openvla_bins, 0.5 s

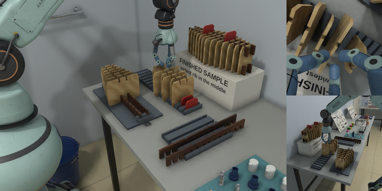R 95 -136 1060, 5 86 51, -51 -42 75, 17, tips 0 -17 147, 14 8 146, -14 8 146. Base. Camera 579, -5 -86 -52

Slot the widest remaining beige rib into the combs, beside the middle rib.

129 146 139 128 128 128 31 128 128 128 128 128 128 128 128 128 128 128 128
